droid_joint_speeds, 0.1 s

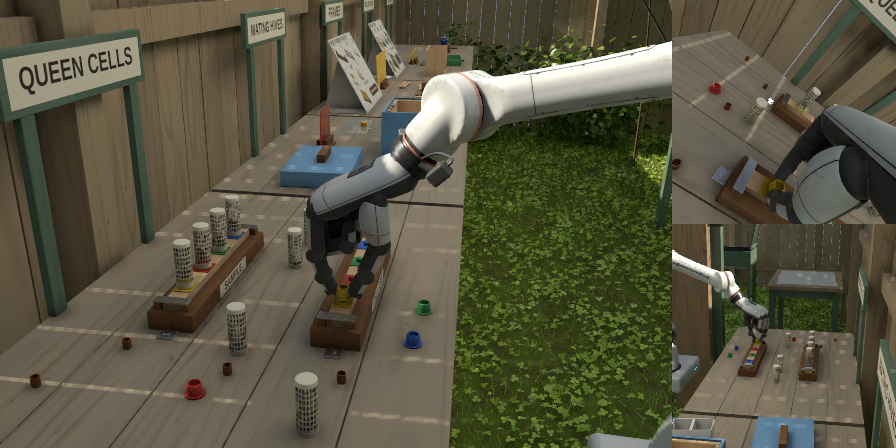R joints 16 -16 120 6 43 -40, 543 -72 72, 6 -1 -100, 100 3 6, 4, tips 22 48 176, 23 82 178, 9 64 90, -14 61 80, -31 59 72. Torso joints 301. Camera 365 719 471, 21 -91 -36, -97 -23 0

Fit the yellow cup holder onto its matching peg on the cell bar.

[-0.01, 0.05, 0.13, 0.12, -0.20, -0.02, 1.00, 0.000, 0.000, 0.000, 0.000, 0.000, 0.000, 0.000, 0.000, 0.000, 0.000, 0.000, 0.000, 0.000, 0.000, 0.000, 0.000]
